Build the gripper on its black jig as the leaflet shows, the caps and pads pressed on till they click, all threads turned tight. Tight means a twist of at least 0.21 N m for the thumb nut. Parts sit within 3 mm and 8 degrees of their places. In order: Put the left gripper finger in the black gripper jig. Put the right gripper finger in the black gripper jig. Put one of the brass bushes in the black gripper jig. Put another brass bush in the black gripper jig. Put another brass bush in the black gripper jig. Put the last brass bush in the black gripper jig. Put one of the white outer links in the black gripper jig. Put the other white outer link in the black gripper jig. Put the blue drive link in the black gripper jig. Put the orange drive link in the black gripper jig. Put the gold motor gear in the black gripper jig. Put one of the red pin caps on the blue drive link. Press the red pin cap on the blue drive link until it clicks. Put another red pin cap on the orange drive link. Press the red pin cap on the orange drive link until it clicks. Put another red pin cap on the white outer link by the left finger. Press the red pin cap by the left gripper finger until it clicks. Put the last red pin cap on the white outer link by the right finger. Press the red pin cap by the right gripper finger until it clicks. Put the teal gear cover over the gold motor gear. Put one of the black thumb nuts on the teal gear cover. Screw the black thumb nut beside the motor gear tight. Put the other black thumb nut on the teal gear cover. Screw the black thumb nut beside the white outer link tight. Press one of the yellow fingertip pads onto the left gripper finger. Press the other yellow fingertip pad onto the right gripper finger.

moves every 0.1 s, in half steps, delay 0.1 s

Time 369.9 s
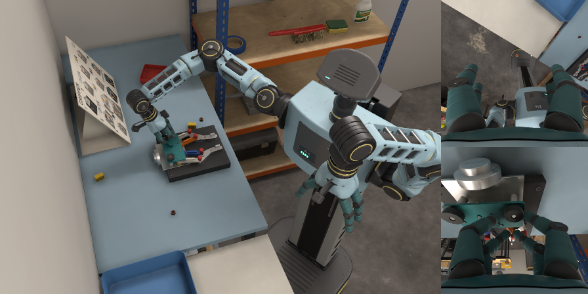C549 R458819538540591513471499596028t518476631i519520632m481504631r481486631e500747568 L566709389500600500426500567112t519566631i519434631m481434631r481566631e628692413

Rr500504500
Rr500504500
Rr500504500
Rr500505500
Rr500505500
Rt500503499i500495498m500495498r500504498
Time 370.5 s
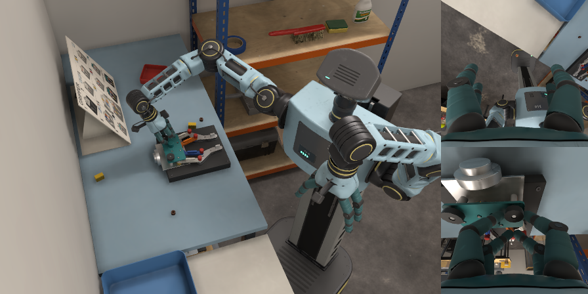C549 R458819538540591513471499596028t518476631i519520632m481505632r481491631e500747568 L566709389500600500426500567112t519566631i519434631m481434631r481566631e628692413

R502498499t500515495i500477490m500478487r500520488
R502498499498500501500t500525489i500462479m500464473r500533475
R499498498t500527487i500459473m500462467r500537470
Rt500527486i500458471m500461465r500538468
hold
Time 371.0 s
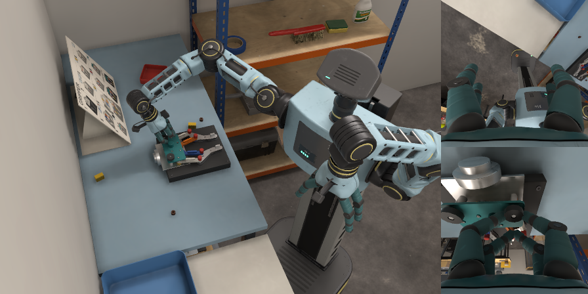C549 R458820538540591513471499596021t518480629i519517630m481503631r481494630e500747568 L566709390500600500426500567112t519566631i519434631m481434631r481566631e628692413

hold
R495496496498508501500t501526487
R494494494498516501500
R493494492498526501500
R493494492498534501500
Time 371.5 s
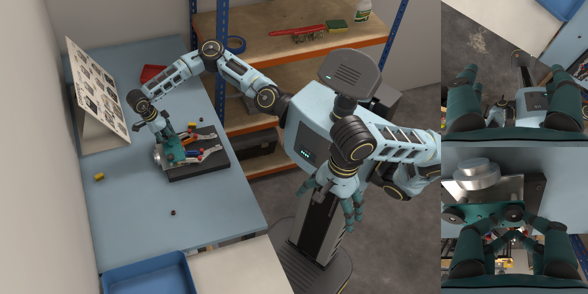C549 R459820538541590510477500597021t518480629i519517631m481503631r481494630e500748568 L566709390500600500426500567112t519566631i519434631m481434631r481566631e628693413

R493494492498540501500
R493494492498544501500
R493496492499546503500
R492496493499546503500
R492496493499546503500
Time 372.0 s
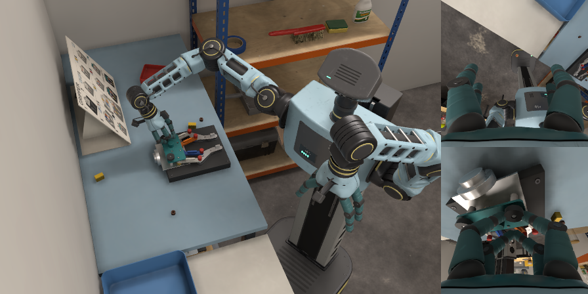C549 R459820537543590498505500600021t518480629i519518631m481503631r481494630e501746569 L566709390500600500426500567112t519566631i519434631m481434631r481566631e628692413

R492496493499544503500
R492496493499538503500
R493496495498530501500
R495496496498520501500
hold
